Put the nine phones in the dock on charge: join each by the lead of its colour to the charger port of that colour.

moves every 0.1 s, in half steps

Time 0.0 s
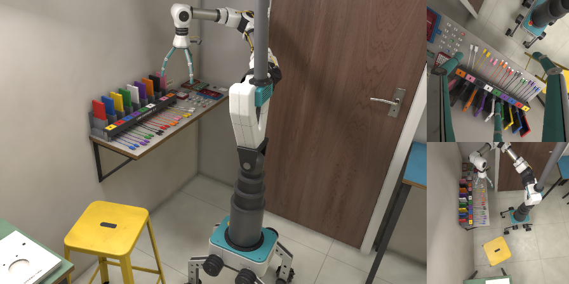C531 R467667680500600500454500411175t500404700i583548700m417548700e546608718

R502498496
B502497506
B508491521
B515484537
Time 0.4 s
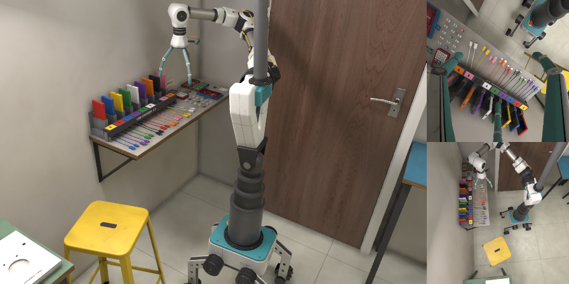C531 R462666678500600500458500409175t500404700i583548700m417548700e542608720

B518481544
R500500504 B515483538
B509490523
hold
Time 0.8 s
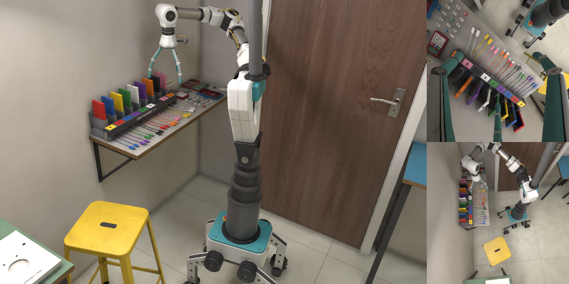C531 R451667680500600499467499406175t500404700i583548700m417548700e524608727

hold
hold
hold
hold
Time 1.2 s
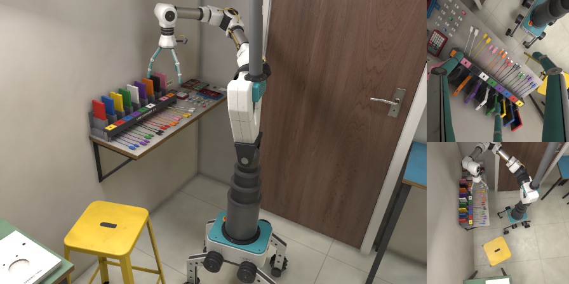C531 R450666677500600500467500406175t500404700i583548700m417548700e523608726

hold
hold
R502498500
hold
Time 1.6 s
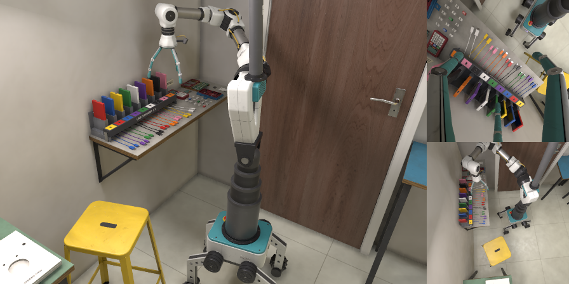C531 R451667678500600500467500406175t500404700i583548700m417548700e524608726

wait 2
R502494496
R502486496e500504504
R502474496e500502506
R502462496e500492504
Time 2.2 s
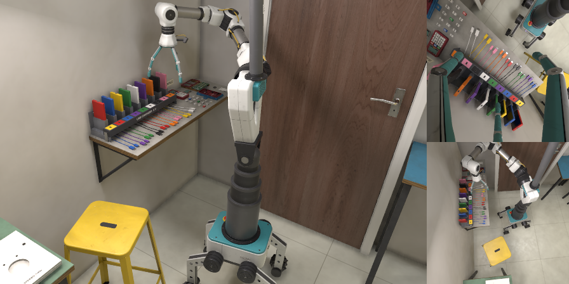C531 R451665678500600500467500406175t500404700i583548700m417548700e524608726

R504452496e500484502
R502442496e500476500
R502442496e500472500
R502442496e502466500
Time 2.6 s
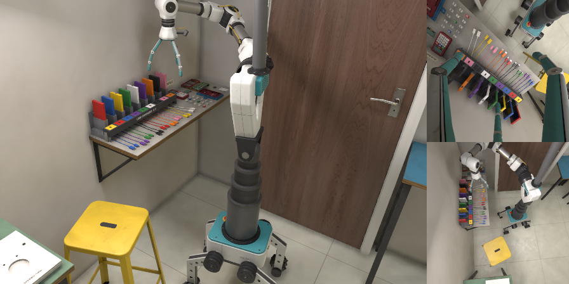C531 R451656678500600500467500406175t500404700i583548700m417548700e523604726

R500442498e502462500
R500440498e504458498
R500448496e504462500
R500448496e504462500
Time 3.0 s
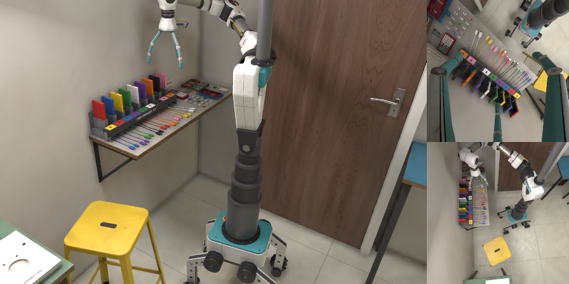C531 R451647678500600500467500406175t500404700i583548700m417548700e523596725

R500450496e504464502
R502446498e504460502
R502446498e504458502
R502442498e504456502
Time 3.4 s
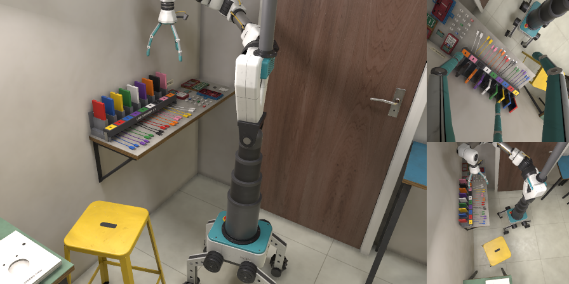C531 R451638678500600500467500406175t500404700i583548700m417548700e522589725

R500442496e502456502
R500438496e500454500
R500444496e502458502
R500444498e502460502
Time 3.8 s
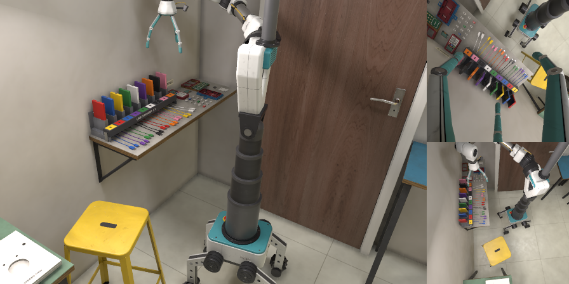C531 R451628678500600500467500406175t500404700i583548700m417548700e522581724

R500448498e502462502
R502452498e502464504
R502448496e500462504
R502444496e500460504
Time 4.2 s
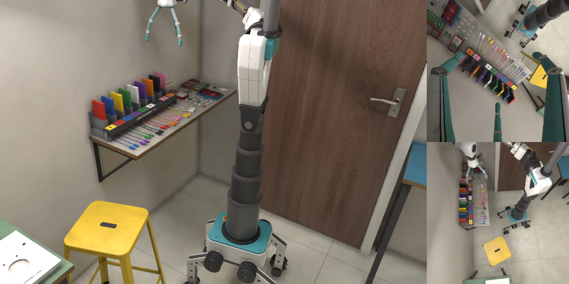C531 R451620679500600500467500406175t500404700i583548700m417548700e521574724

R502440496e498458502
R500444496e498462502
R500448496e498466504
R502454496e500468504
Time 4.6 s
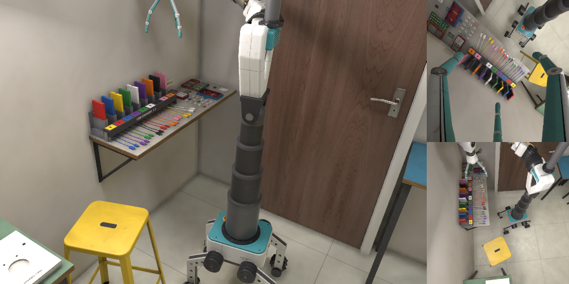C531 R451611679500600500467500406175t500404700i583548700m417548700e520567724

R502460496e500472506
R502470496e500482506
R502480496e498496504
hold
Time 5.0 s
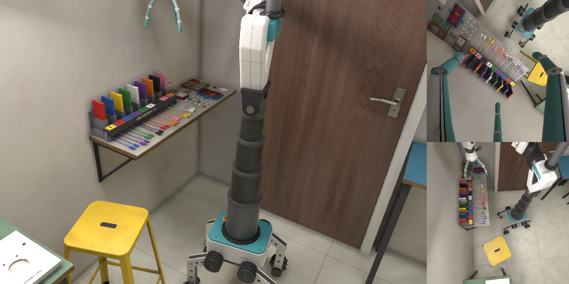C531 R451606678500600500467500406175t500404700i583548700m417548700e520563725

hold
hold
hold
R506510482t500504500i497498500m503498500e506498502
R511526468t500509500i492495500m508495500e510490502
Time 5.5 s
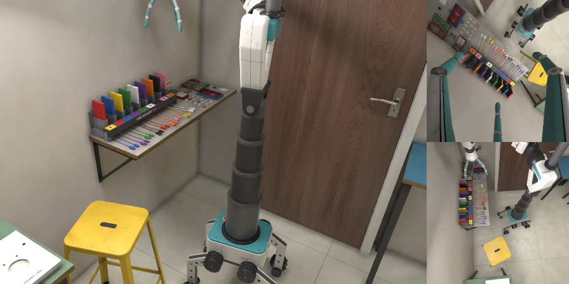C531 R451606678500600500467500406175t500405700i583548700m417548700e519563725

R515548448t500512500i490494500m510494500e512484502
R522564434t500511500i490495500m510495500e506490500
R526578423t500511500i490495500m510495500
R528586415t500511500i490495500m510495500
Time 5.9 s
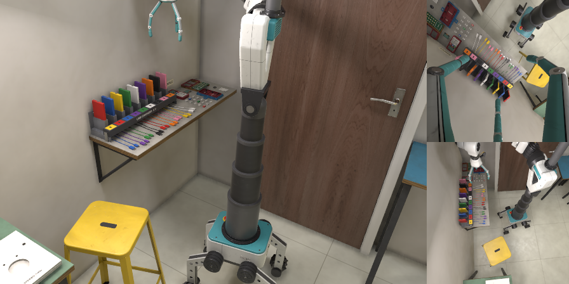C531 R454616669500600500467500406147t500420700i569540700m431540700e519561724

R528588413t500511500i491494500m509494500
R528588411t500511500i491494500m509494500
R528588411t500511500i491494500m509494500
R530588411t500511500i490495500m510495500
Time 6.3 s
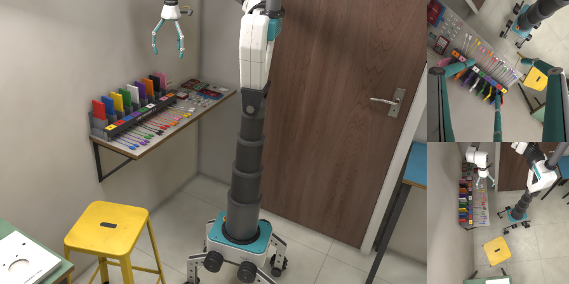C531 R458629656500600500467500406122t500433700i559534700m441534700e513566722

R530590411t500511500i490495500m510495500
R530588413t500511500i490494500m510494500
R528584417t500511500i490494500m510494500
R526578423t500512500i490494500m510494500e455530471
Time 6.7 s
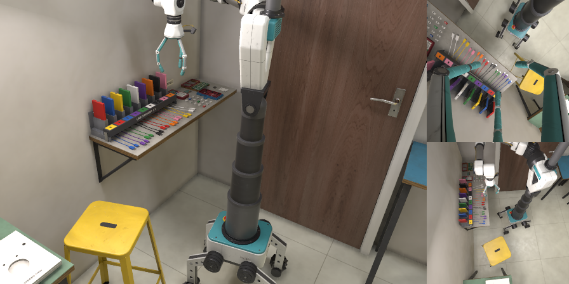C531 R463647640500600500467500406090t500449700i545526700m455526700e504571717

R522564434t500512500i490494500m510494500e461522471
R515548450t500512500i490494500m510494500e472510479
R511528470t500512500i489494500m511494500e486502488
Rt500512500i489494500m511494500
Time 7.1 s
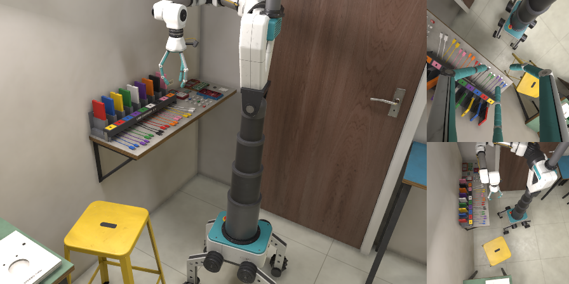C531 R465656631500600500467500406060t500465700i532519700m468519700e497574712

Rt500513500i489494500m511494500
Rt500513500i489494500m511494500
Rt500506500i495497500m509495500
Rt500504500i495497500m505497500
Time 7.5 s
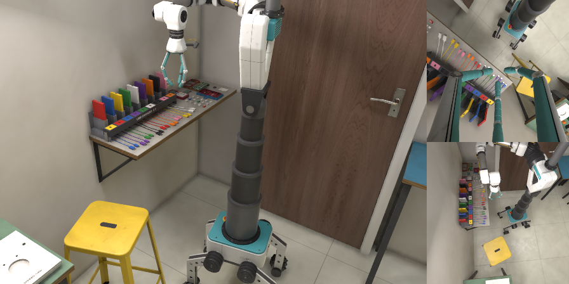C531 R465657631500600500467500406030t500480700i519511700m481511700e497573712

Rt500504499i496497499m504498499
R502498496t500502500i498498500m501499500
R504500494498500500500i498499500
R508502486494498498500
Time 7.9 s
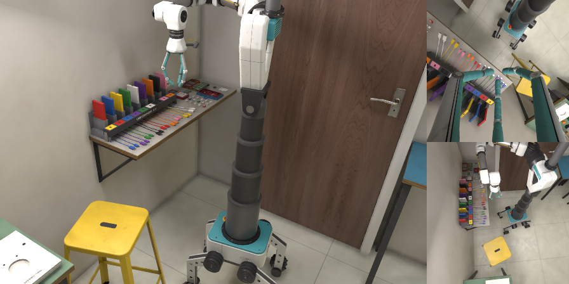C531 R466657630500600500467500406024t500482700i517509700m484509700e497573712

R515506474488496494500t500499500i499500500e506508504
R521512460482492490500e504514504
R527514445474492485500e506522508
R534516431466490483500e510526512
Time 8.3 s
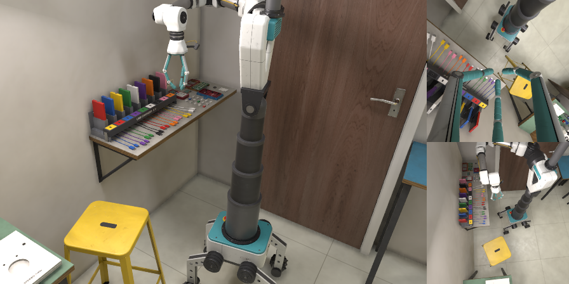C531 R469658624506599491470493405024t500481700i516509700m484509700e497575712

R538514419458490483500e514534516
R540510407450492483500e516540516
R536502397442494483500e518548516
R529494391436500483500e522552519
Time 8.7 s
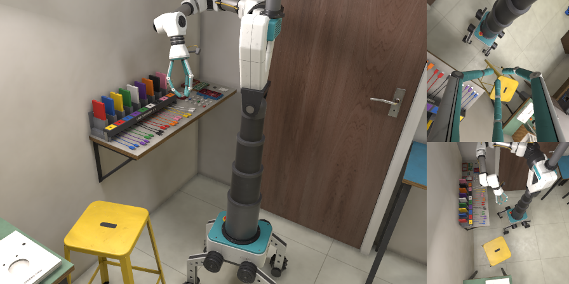C531 R476660608516592465473470408024t500481700i516509700m484509700e498581714

R513486388432506486500e524554519
R495480392430514488500e524560515
R470478399432524492500e528566517
R444482415434536496500e532566517
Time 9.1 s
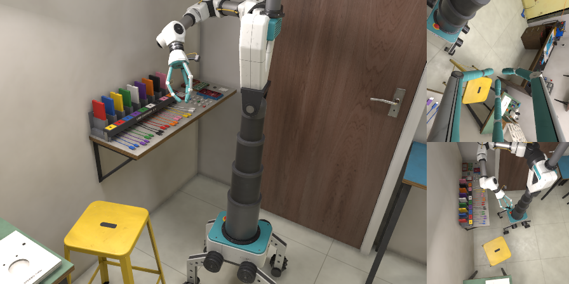C531 R476656588519570432465440428024t500481700i516509700m484509700e500590715

R419496436440548501500e538572517
R395514462450558503500e540570517
R374540493462568503500e542570515
R359570525478576501500e542568513
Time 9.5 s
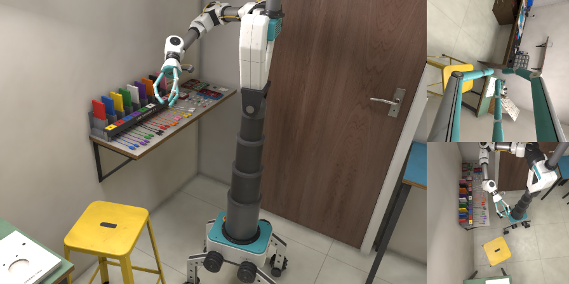C531 R458655578495546411449422463024t500481700i516509700m484509700e505600717

R353598555494580500500e536564507
R354616579508582496500e528560501
R360624595520582492500e516552494
R370624603528578487500e500544484
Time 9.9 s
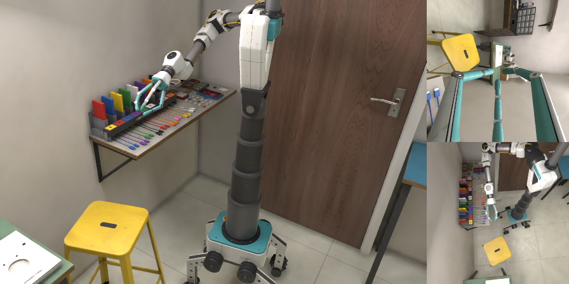C531 R430673591457546422437423490024t500481700i516509700m484509700e509610717

R384610599534572481500e483532476
R398588586535564475500e465520465
R416566568533556469500e453510459
R439546547531548467500e445502455
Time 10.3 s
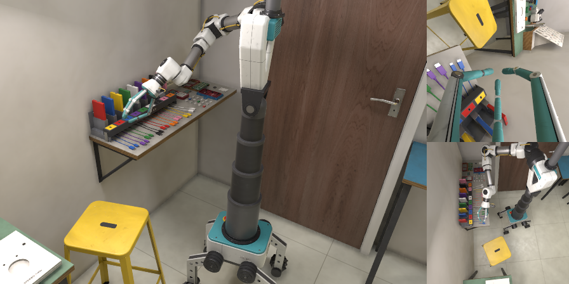C531 R411691609440565453426433503024t500481700i516509700m484509700e504614712

R461534529531540463500e441496451
R484526516529532461500e439492447
R508520504527524457500e443490449
R528516497527518455500e447488449
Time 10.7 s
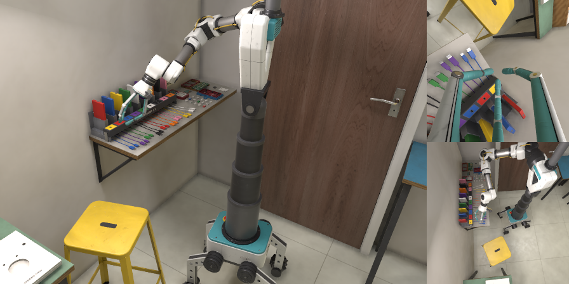C531 R407698615450583476414451510024t500481700i516509700m484509700e494613703

R544510491525512455500e451488451
R556506485523506457500e455484453
R564502484521500458500e461486457
R564494482519498460500e467488461
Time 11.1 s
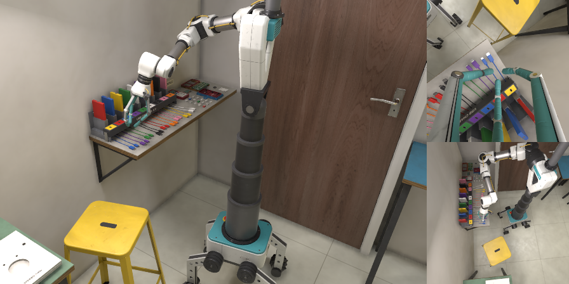C531 R417701614472595489404473509024t500481700i516509700m484509700e487611696

R562490481517494462500e471490463
R558488481515494466500e475492467
R552488483511494472500e481492474
R544488487509494478500e484494480
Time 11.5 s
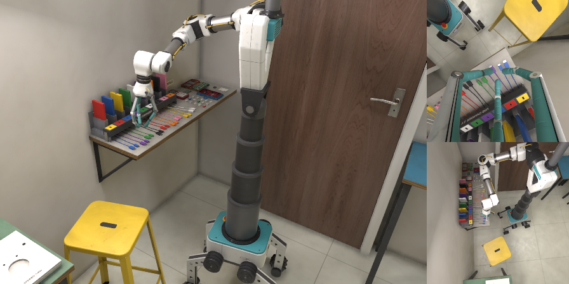C531 R428700612492600497400492504024t500481700i516509700m484509700e482610690

R534488491506494482500e488496484
R522490493
R512494494502498494500
R506496496
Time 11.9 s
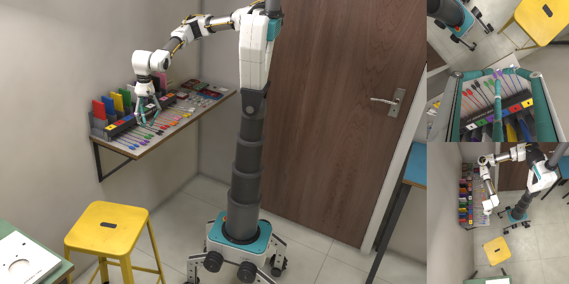C531 R433698611500600499400500501024t500481700i516509700m484509700e481609688

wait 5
R502498496
hold
hold
hold
R484498502500502500500t500505500i496497500m505498500
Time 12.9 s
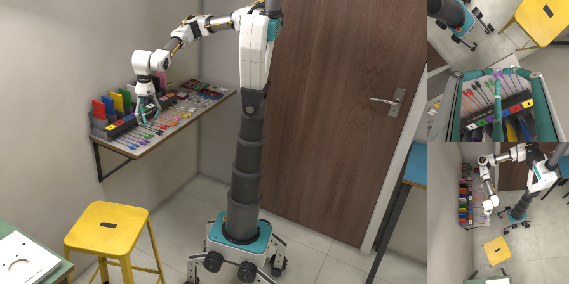C531 R433698611500600500400500501024t500481700i516509700m484509700e481609688

R466498509502504500500t500506498i493496497m508496497
R442500517502506500500t500520492i475485489m525485489
R425508524502506500500t500501500i499499500m501499500
R421532526500506500500t500510497i488493496m512493496
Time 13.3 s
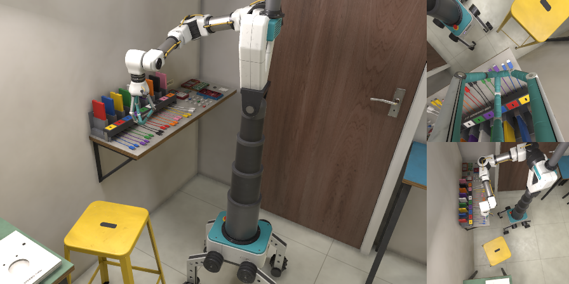C531 R425699614500600500400500504000t500492696i505502696m495502696e479609685

R427558524t500494504i506505504m494505504
R450580519e495532468
R468586513500502502500t500495502
R484574510
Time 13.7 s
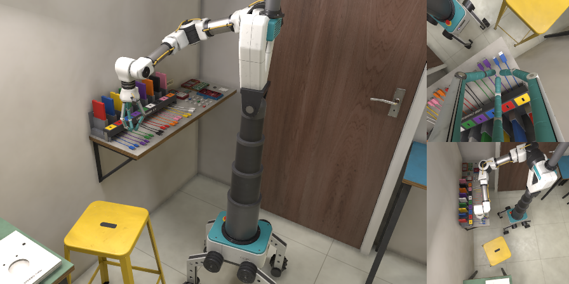C531 R415710617501600500400501506012t500487700i510506699m490506700e478614680

R492558506m499500500
R496534500
hold
R500504498
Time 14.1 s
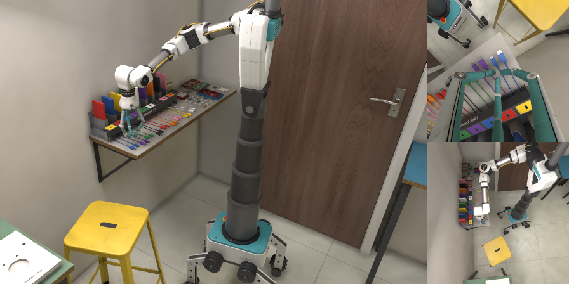C531 R414718618500600500400500506012t500488699i511506700m489506700e478618677

hold
hold
hold
R502516498502502500500
R502534500
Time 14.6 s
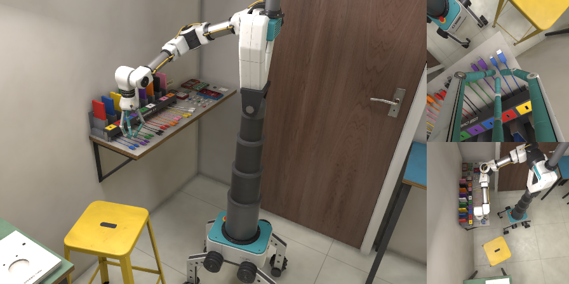C531 R413720618500600500400500507012t500488699i511506700m489506700e478618677

R502544500500504500500
R502542500
R502536498500502500500
R502528498
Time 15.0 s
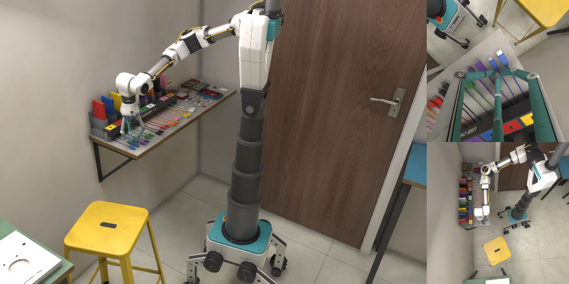C531 R414727619500600500400500508012t500488699i511506700m489506700e479622675

R502518496
hold
hold
hold
Rt500504500i496498500m504498500
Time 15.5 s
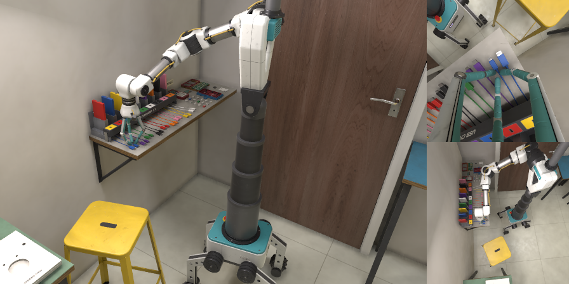C531 R414728619500600500400500508012t500488699i510506699m489506699e479623674

hold
R502506500t500504500
Rt500504500i496498500m504498500
Rt500504500m504498500
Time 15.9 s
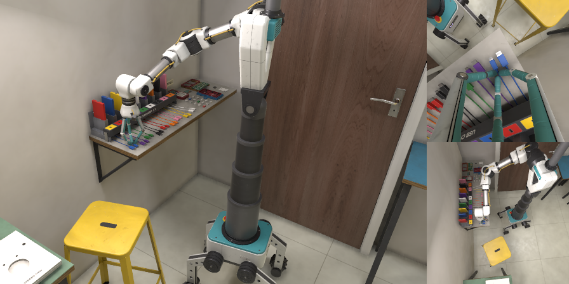C531 R413728618500600500400500508005t500491699i508505699m492504699e479623674

Rt500505500i496498500m504498500
Rt500505500i495497500m505498500
R504506500t500505500m505498500
Rt500506500m506497500
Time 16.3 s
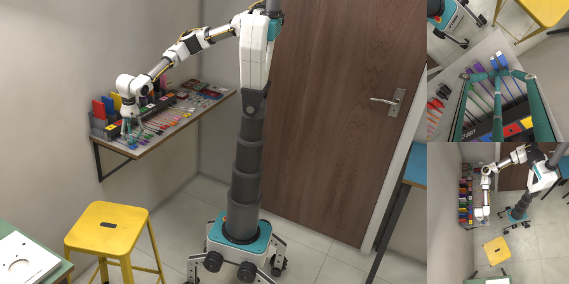C531 R413728618500600500400500508002t500494701i508505701m494503701e479623674

Rt500507499i494496499m507497499
Rt500507499i493496499m507496499
hold
Rt500507497i493495497m508496497
Rt500511496i488493495m512493495
R506504498
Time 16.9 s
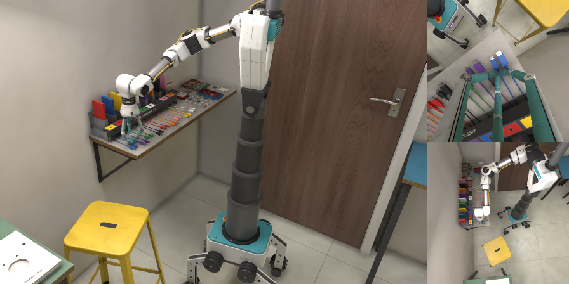C531 R413728619500600500400500508000t500495701i507504701m495503701e479623674

R512494494t500511496
R516484492e500488512
R518474490
R514472490t500509497i490494496m509494496
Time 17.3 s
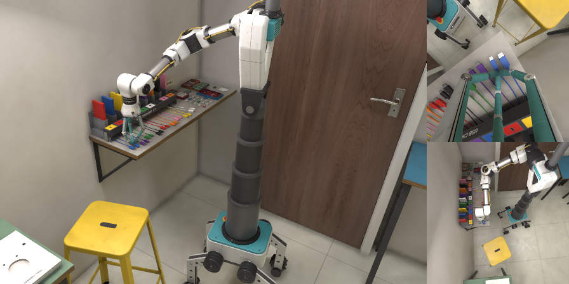C531 R415726618500600500400500509000t500496701i507505701m495504701e479622676

hold
hold
hold
hold
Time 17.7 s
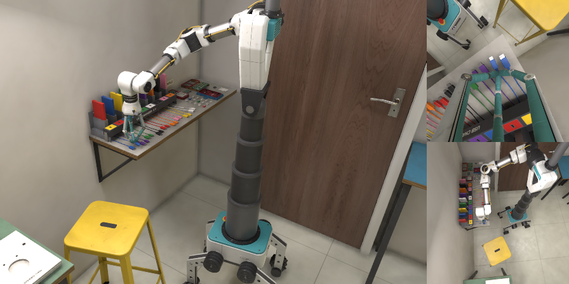C531 R416724617500600500400500509000t500496701i507505701m495504701e479621677

R510494514500494500500
R519490534500486500500
R531486561500476500500
R540484579500468500500
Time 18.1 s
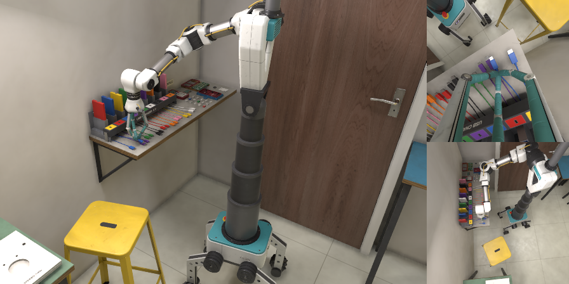C531 R419723622500600500400500502000t500496701i507505701m495504701e481620682

R548486591500464500500e542470589
R552488595500464500500
R552492595500466498500
R552496593500470498500
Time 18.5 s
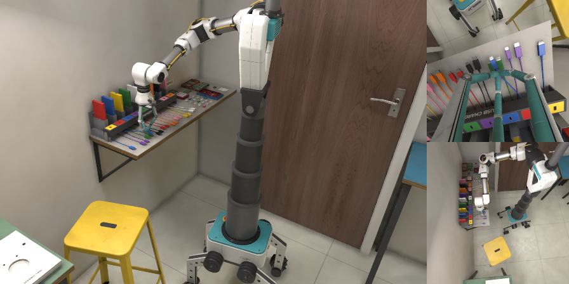C531 R428721640500600500402500479000t500496701i507505701m495504701e489615697

R556500589500472500500
R560502581502478502500
R569506552504494506500e563494561
R576510516504512510500e557508545
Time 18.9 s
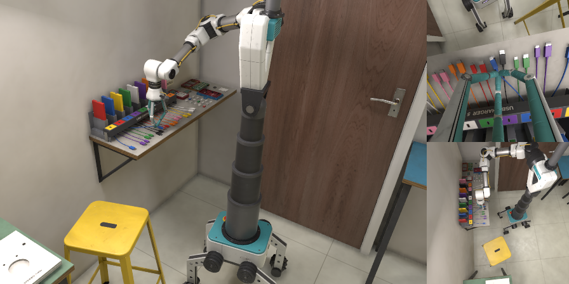C531 R438722653498600501405498470000t500496701i507505701m495504701e500613709

R575514478504526514500e547524527
R571516456506536516500e538540511
R563518447508534520500e530550499
R557518447511530524500e526556491
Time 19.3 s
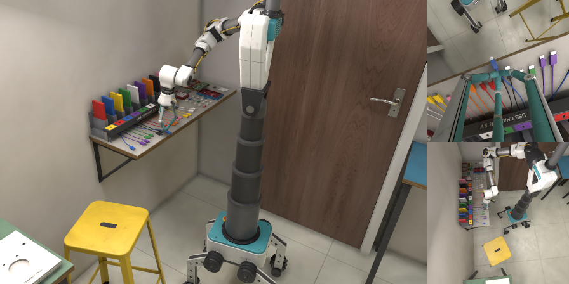C531 R449725647488599506401489487000t500496701i507505701m495504701e507619712

R549520455513524530500e526558487
R545522461515518534500e526562483
R543524465517514538500e527566477
R543526467519510540500
